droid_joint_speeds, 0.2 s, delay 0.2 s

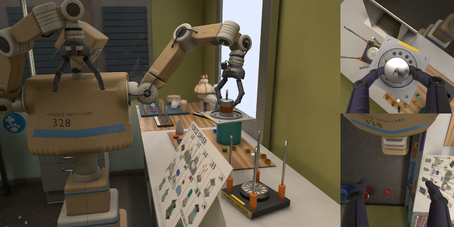R joints 153 -18 -125 47 52 108 -164, 281 46 425, 0 0 -100, 0 100 0, 126, tips 0 -74 146, 0 74 147. L joints 13 145 -36 81 -72 76 110, 203 583 327, 23 -29 -93, -77 -63 0, 46, tips 0 31 145, 0 -31 146. Torso joints 433. Base. Camera 1251 188 576, -95 16 -26, 17 99 -2

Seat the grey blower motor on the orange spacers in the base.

[0.01, 0.00, 0.00, 0.01, 0.00, 0.00, 0.00, 0.00, 0.000, 0.000, 0.000, 0.000, 0.000, 0.000, -0.99, -0.13, 0.32, -0.99, 0.38, 0.46, 0.45, 0.76, 0.000, 0.000, 0.000, 0.000, 0.000, 0.000, 0.000, 0.000, 0.000, 0.00]
